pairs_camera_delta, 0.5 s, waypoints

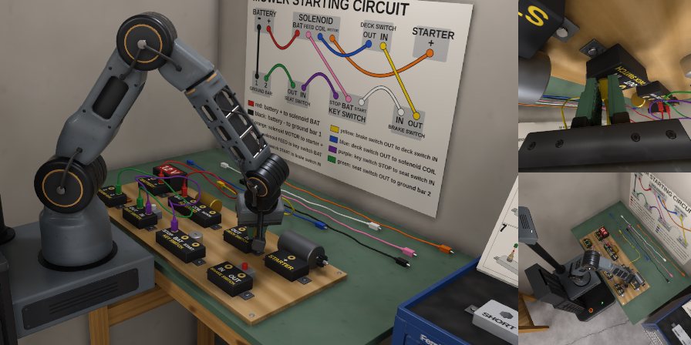R -9 127 1193, -13 64 76, -98 3 -19, 12. Base. Camera 1448, 4 -94 -35

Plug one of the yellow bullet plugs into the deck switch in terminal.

position x=-1 y=+2 z=+1 rotation rx=-0.8 ry=-0.2 rz=+0.1 grip=+15
